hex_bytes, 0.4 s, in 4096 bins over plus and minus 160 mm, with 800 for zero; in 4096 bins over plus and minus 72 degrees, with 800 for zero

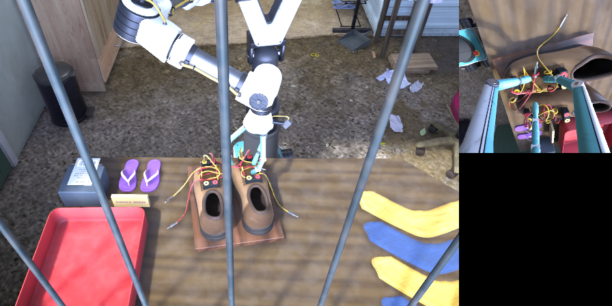R 48 920 831, -12 99 -10, -58 -15 -80, 55, tips 0 -18 200, 18 15 201, -52 30 199. Base. Camera 1835, -1 72 69, 100 2 0

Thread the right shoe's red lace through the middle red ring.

8F77927817986F9832BAD8008447F37B07927DA800800800800800800
